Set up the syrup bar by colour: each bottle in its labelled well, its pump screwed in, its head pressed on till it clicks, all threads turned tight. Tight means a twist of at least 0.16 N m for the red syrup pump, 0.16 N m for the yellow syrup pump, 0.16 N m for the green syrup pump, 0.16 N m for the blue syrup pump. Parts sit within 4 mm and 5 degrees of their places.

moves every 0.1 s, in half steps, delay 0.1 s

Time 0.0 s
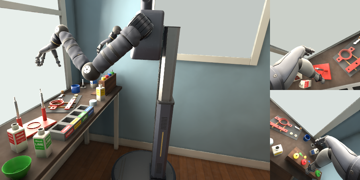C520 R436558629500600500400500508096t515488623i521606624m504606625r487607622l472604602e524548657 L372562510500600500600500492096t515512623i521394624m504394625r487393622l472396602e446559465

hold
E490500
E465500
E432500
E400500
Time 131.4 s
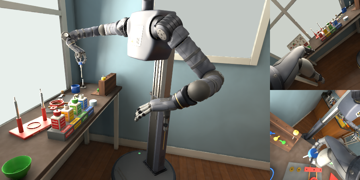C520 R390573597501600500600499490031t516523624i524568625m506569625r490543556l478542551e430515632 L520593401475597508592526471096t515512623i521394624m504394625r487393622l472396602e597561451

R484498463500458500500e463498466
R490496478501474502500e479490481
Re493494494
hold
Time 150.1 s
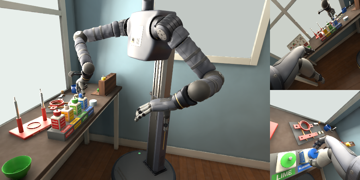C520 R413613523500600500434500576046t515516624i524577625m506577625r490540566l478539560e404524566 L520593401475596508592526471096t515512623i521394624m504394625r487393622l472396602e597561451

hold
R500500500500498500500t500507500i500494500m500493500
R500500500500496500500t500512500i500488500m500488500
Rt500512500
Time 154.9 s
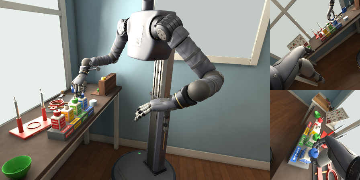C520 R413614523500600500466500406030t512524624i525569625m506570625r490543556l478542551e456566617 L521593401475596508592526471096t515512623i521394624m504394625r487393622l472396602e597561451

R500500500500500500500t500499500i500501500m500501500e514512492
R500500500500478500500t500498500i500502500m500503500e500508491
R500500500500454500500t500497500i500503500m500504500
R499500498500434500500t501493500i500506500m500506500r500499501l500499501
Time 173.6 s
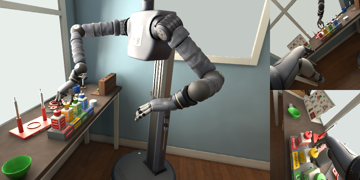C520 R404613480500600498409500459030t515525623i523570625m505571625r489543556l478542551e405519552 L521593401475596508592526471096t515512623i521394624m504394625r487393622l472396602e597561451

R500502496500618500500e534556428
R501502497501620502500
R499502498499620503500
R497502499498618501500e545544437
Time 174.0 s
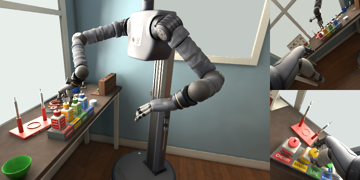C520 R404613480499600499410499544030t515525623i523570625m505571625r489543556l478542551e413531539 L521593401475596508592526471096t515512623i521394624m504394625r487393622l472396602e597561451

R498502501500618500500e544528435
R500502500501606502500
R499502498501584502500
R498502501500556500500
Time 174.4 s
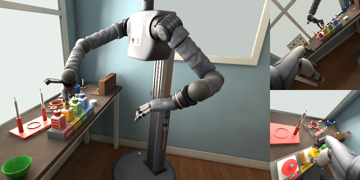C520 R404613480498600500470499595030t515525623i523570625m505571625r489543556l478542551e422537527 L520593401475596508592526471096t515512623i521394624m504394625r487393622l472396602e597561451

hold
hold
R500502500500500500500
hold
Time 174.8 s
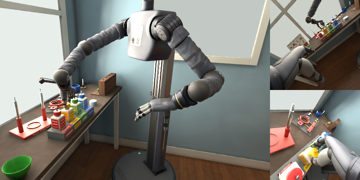C520 R404613480498600501487499599030t515525623i523570625m505571625r489543556l478542551e423538526 L521593401475596508592526471096t515512623i521394624m504394625r487393622l472396602e597561451

hold
R498502501498502501500t502511498i499494499m500494499
R498502501498500501500t500499500i500499500m500499500
R500502500500476500500t500499500i500502500m500501500e491490508
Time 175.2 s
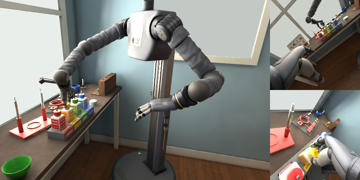C520 R403613480498600501488499599031t515525624i523570625m505571625r489543556l478542551e423538526 L521593401475596508592526471096t515512623i521394624m504394625r487393622l472396602e597561451

R500502500500446500500t500498500i500503500m500503500
R498500501499418498500t500497500i500504500m500504500
R498500501499400498500t499494500i500505500m500506500r500499502l500499501e459472546
R498498501500394500500r501497503l501497503
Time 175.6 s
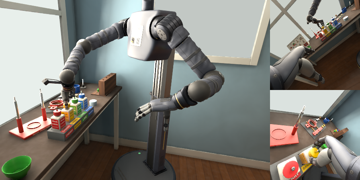C520 R403613480498600500446499584038t515521624i524574625m505574625r489543556l478542551e417533533 L520593401475596508592526471096t515512623i521394624m504394625r487393622l472396602e597561451

R501498502500392500500t500496500m501502500r500498506l500499504e460458552
R501498502500392500500r500499504l501499506
R501500502500394500500r500500503l501499505e465454559
R501500502500394500500r500500502
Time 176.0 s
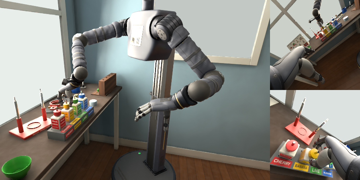C520 R403613480499600499402499518045t515517624i524577625m506577625r490540562l478540556e408524545 L521593401475596508592526471096t515512623i521394624m504394625r487393622l472396602e597561451

R500498500500394500500r500500502l500500502e472454562
R500498500501394497500r500500502e477470573
R500498500501394497500r500500502l500500501
R498500501500394500500r500500502e488480564
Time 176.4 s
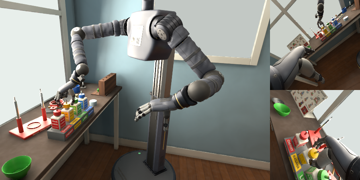C520 R404613480501600500419500442046t515517624i524577625m506577625r490540564l478539559e403517559 L520593401475596508592526471096t515512623i521394624m504394625r487393622l472396602e597561451

R497498499498396501500e492458523
R497500497497396499500r500500501
R495496493497398499500
R495496493498414501500e510448432
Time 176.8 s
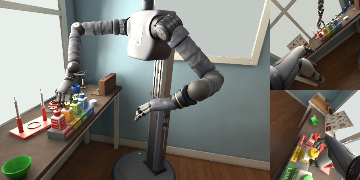C520 R404613480501600500484500401046t515517624i524577625m506577625r490540566l478539559e403505556 L520593401475597508592526471096t515512623i521394624m504394625r487393622l472396602e597560451

R497496497500432500500e508484457
R501500502502440499500
R499500503502436499500e505520481 Le499500498
R501498497499418498500e506544484 Le499498498
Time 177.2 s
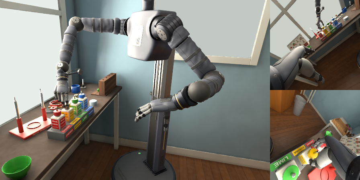C520 R404613480500600500536500407046t515517624i524577625m506577625r490540566l478539559e404504549 L521593401475596508592526471096t515512623i521394624m504394625r487393622l472396602e597561451

R501500497500406500500e509562481
R500500500500418500500e512562482
R499500503500442500500e511546480
R500500504500470500500
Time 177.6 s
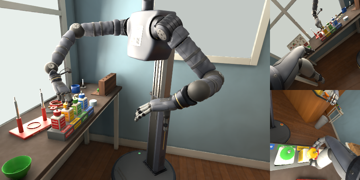C520 R404612480500600500583500444046t515517624i524577625m506577625r490540566l478539559e406516545 L520593401475596508592526471096t515512623i521394624m504394625r487393622l472396602e597561451

hold
hold
hold
R501500497502498499500t500505500i500494500m500494500e502512504
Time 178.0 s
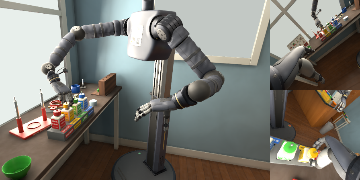C520 R404612480500600500587500451046t515517624i524577625m506577625r490540566l478539559e407517545 L520593401475596508592526471096t515512623i521394624m504394625r487393622l472396602e597561451

R501500497502496499500t500511500i500488500m500488500
R501500502500498500500t500511500
R500498500498506501500t500503500i500499500m500500499
R498500501500528500500t501511497i499497498m500499498r500500498l501500498e491496530
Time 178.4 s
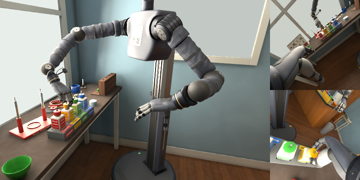C520 R404612480500600500588500452032t515522625i524570626m506568626r490540566l478539559e407518546 L520593401475596508592526471096t515512623i521394624m504394625r487393622l472396602e597561451

R501500502500552500500t502520495i499493497m500495497r500500497
R501500502500578500500t503522494i498489497m499491497l501500497
R500498500500598500500t504521494i498487497m499489497r500500497
R502498499500606500500t504521494i498486497r500500497l501500497
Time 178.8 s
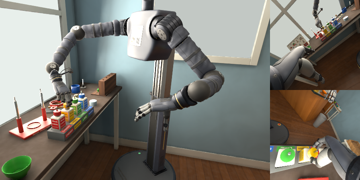C520 R404613480500600501550500413030t514525624i524571625m506569624r490540563l479539557e403512556 L520593401475597508592526471096t515512623i521394624m504394625r487393622l472396602e597561451

R504498498498602501500
R501498497498580501500r500500497l500500498
R497500499500554500500t503522494l500500498e505470476
R497500499501540502500
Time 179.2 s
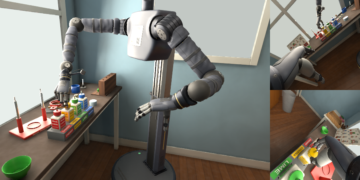C520 R404612480501600499496499400030t514525624i524570625m505568624r490540560l479539554e404502553 L521593401475596508592526471096t515512623i521394624m504394625r487393622l472396602e597561451

R497502503501538502500r500501498l500501498
R498500501500538500500e502498490
R501500497500548500500e499514503
R502500495500574500500r500501499l500501499e497540512
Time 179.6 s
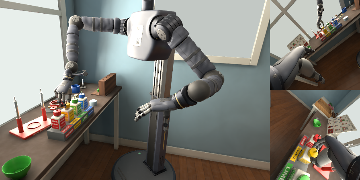C520 R403613480500600499467500406030t514524624i524570625m505568624r490541558l479540552e404502551 L520593401475597508592526471096t515512623i521394624m504394625r487393622l472396602e597560451

R501500497500596500500e497574528
R499500503501606502500e505594515
R497502503501610502500r499501499l500501499
R498502501500610500500e522560451
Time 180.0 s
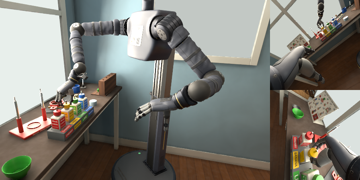C520 R404613480500600500413500450030t514524624i524570625m505568624r490541557l478541551e405518553 L520593401475597508592526471096t515512623i521394624m504394625r487393622l472396602e597560451

R501500497500608500500
R500500496501608502500e532542434
R499500498501608502500
R499500498500608500500
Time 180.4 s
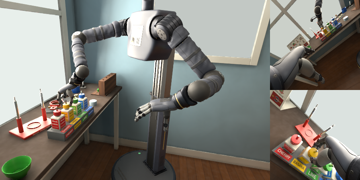C520 R404613480500600500404500528030t514524624i524570625m505568624r490542556l478542551e411528540 L520593401475596508592526471096t515512623i521394624m504394625r487393622l472396602e597561451

R497500499500608500500e541540445
R498500501501608502500e541524443
R500500500501600502500
R501500497500582500500
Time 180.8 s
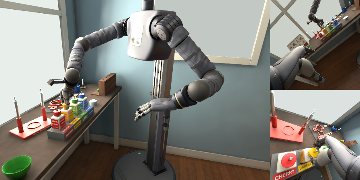C520 R403613480500600500454500589030t514524624i524570625m505568624r490542556l478542551e420535529 L520593401475597508592526471096t515512623i521394624m504394625r487393622l472396602e597560451

R500500500500556500500
R498500501498526501500
hold
R500500500500500500500
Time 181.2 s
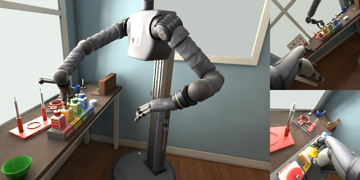C520 R404613480500600500487500599030t514525624i524570625m505568624r490542556l478542551e423537526 L520593401475597508592526471096t515512623i521394624m504394625r487393622l472396602e597561451

hold
hold
R500498500498502501500t503514497i499492499m500495499r500501500
R498498501498500501500t500502500i500499500m500499500r500501500
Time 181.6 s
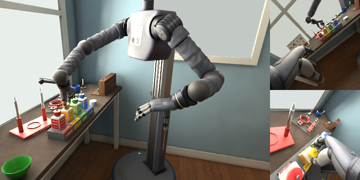C520 R404613480500600501487499599030t514525624i524570625m505568624r490542556l478542551e423537526 L520593401475596508592526471096t515512623i521394624m504394625r487393622l472396602e597561451

R498500501499476498500t500499500i500501500m500501500r500499500e488490507
R500500500499448498500t500498500i500502500m500502500r500499500
R500500500500420500500t500497500i500503500m500504500
R500500500500402500500t500494500i500506500m500507500r500500501l500499501e463470545
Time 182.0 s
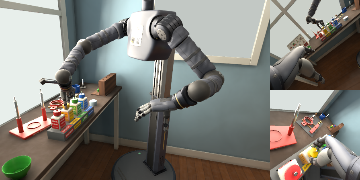C520 R404613480500600500462500593035t515522624i524572626m505570625r490542556l478542551e419534530 L520593401475596508592526471096t515512623i521394624m504394625r487393622l472396602e597561451

R501500502500394500500i500504500r500498503l501497503
R499498503500392500500m501504500r500499506l500499504e459458551
R500500500500392500500r500499504l501499503
R500500500499394498500r500500503l501500506e465452555
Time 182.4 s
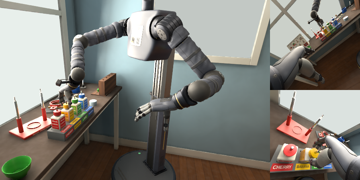C520 R403613480499600500407499537045t515517624i524577626m506577625r490540560l478540554e410526540 L520593401475596508592526471096t515512623i521394624m504394625r487393622l472396602e597561451

R502500499499394498500r500500502
R500498500500394500500r500500502
R501500502500394500500r500500502
R500500500499394498500r500500502e482484580
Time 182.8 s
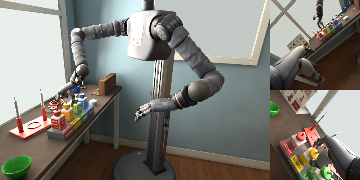C520 R404613480500600501409500459046t515516624i524577626m506577625r490540563l479539559e404517554 L521593401475596508592526471096t515512623i521394624m504394625r487393622l472396602e597561451

R500500500499392498500r500500502
R497500499497392499500r500500502e492454521
R497498497497394499500
R498498494497398499500
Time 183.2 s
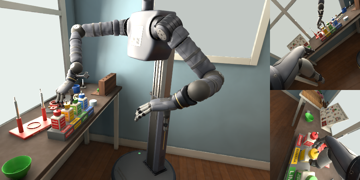C520 R404613480500600500467500406046t515516624i524577626m506577625r490540566l479539559e403508559 L520593401475597508592526471096t515512623i521394624m504394625r487393622l472396602e597561451

R497496493497410499500e510454439
R497496497500422500500e508486459
R499500503502428499500
R501500502501418497500e505538481 Le500498500
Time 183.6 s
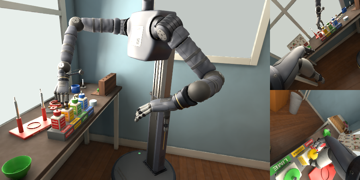C520 R404613479500600500531500405046t515516624i524577626m506577625r490540566l479539559e404504549 L521593400475596508592526471096t515512623i521394624m504394625r487393622l472396602e597561451

R502500499499404498500e508562483
R499502503500412500500e511566480
R501500502502432499500e514556481
R503500501502462499500
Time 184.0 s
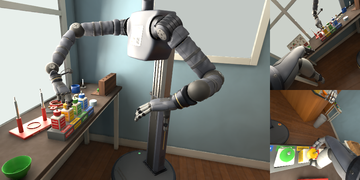C520 R404613480500600500582500442046t515516624i524577626m506577625r490540566l479539559e406516545 L520593401475597508592526471096t515512623i521394624m504394625r487393622l472396602e597561451

R501500502
hold
R501498502500500500500
R500500500t500504500i500496500m500497500
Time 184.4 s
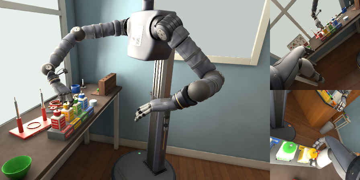C520 R404613480500600500587500451046t515516624i524577626m506577625r490540566l479539559e407518544 L521593401475596508592526471096t515512623i521394624m504394625r487393622l472396602e597561451

R499500498500498500500t500512500i500488500m500489500
R502500499500496500500t500512500m500489500e501508502
Rt501505499i499497499m500498500e500510509
R501500502500506500500t502512497i498495498m500498499r500501498l500500498
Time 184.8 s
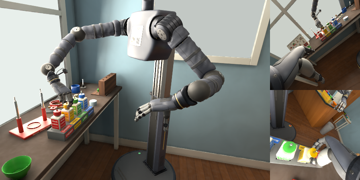C520 R404613480500600500588500453032t514522625i525570626m506568625r490540566l479539559e407519545 L520593401475596508592526471096t515512623i521394624m504394625r487393622l472396602e597561451

R498500501500528500500t503522494i498491497m500494497r500500497
R497500499500550500500t502522494i499488497m500492497l501500497
R500500500500576500500t502523493i499485496m499489496r500500497
R500498500500598500500r500500497l501500498
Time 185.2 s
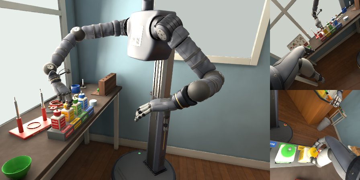C520 R404613479500600501573500431030t514525624i524571625m507569625r490540563l479539557e404515553 L520593401475596508592526471096t515512623i521394624m504394625r487393622l472396602e597561451

R500500500500610500500t504522494l500500498
R499500498498608501500m500490497r500500497l500500498
R500498500498582501500
R497498499500552500500r500501497l500501498e505468476
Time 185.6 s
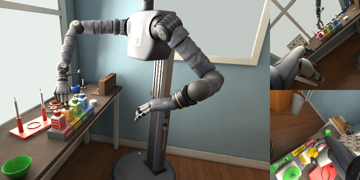C520 R404613480501600500499500400029t514525624i525570625m506568624r490540560l479540554e403503553 L520593401475597508592526471096t515512623i521394624m504394625r487393622l472396602e597561451

R497500499501534502500e502490490
R499502503501530502500t504517496i498489498m500494498r500501498l500501498
R501500502500530500500t504516496i498490498r500501498l500501498
R500498500500532500500e501498497
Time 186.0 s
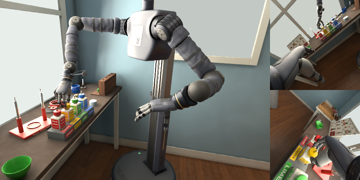C520 R403613480501600500477500403030t514525624i525570625m506568625r490541557l479541552e404502551 L520593401475597508592526471096t515512623i521394624m504394625r487393622l472396602e597560451

R500500500500534500500r499501499l500501499
R499500498500558500500e496530517
R499500498500588500500e496568530
R500502504500606500500t503519495i498488497m500493498r500501499e503594523
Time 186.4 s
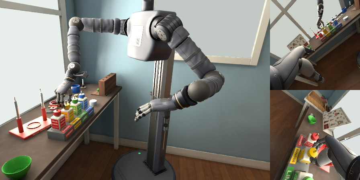C520 R403613479501600499443500418030t515525624i524570626m506568625r490542556l478542551e403509554 L521593401475596508592526471096t515512623i521394624m504394625r487393622l472396602e597561451

R498502505500610500500t503521494i498487496m500492497
R499500503501612502500t503523493i498486496m499491497
R499500498503612501500r500501500e528552438
R501500497500612500500e532546434
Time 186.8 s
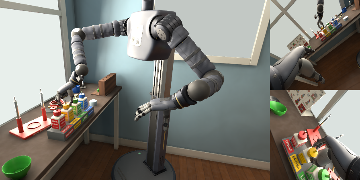C520 R403614481501600500401501486029t514525624i524570625m506568624r490543556l478542551e407524548 L520593401475597508592526471096t515512623i521394624m504394625r487393622l472396602e597561451

R501500497501612502500t504523493m500491497
R500500500501612502500e540544437
R501500502500610500500
R500500500500598500500e536524452
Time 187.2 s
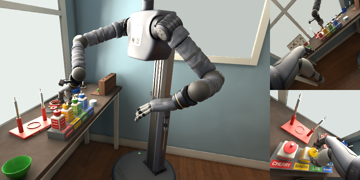C520 R403614481500600500423500564029t514525624i524570625m506568624r490543556l478542551e415533535 L520593401475596508592526471096t515512623i521394624m504394625r487393622l472396602e597561451

R502500499501582502500t504522494i498487497m500492498
R500500500501572502500t505517496i498489498m500494498
R501500502500566500500t508520494i498489497m500492497e523510473
R500500500500546500500t510522494i497488497m500490497
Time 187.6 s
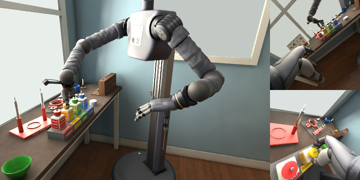C520 R404614481500600500473500596029t510525624i525569625m506569625r490543556l478542551e421536528 L521593401475596508592526471096t515512623i521394624m504394625r487393622l472396602e597560451

Rt512524493i497487496m500490496
Rt513524493
Rt514524493
hold
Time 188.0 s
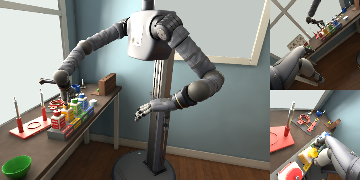C520 R404614480500600500486500599028t509525624i525568625m506569624r490543556l478542551e422537526 L521593401475596508592526471096t515512623i521394624m504394625r487393622l472396602e597560451

hold
R496500502t515524493m499490497
hold
R496500502
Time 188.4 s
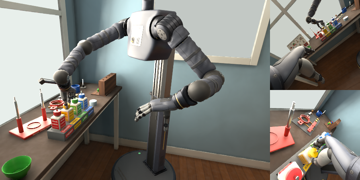C520 R404614480500600500486500599028t510525624i525568625m506568625r490543556l478542551e422537526 L521593401475596508592526471096t515512623i521394624m504394625r487393622l472396602e597560451

Rt515525492
hold
hold
R496500502500518500500t515525492
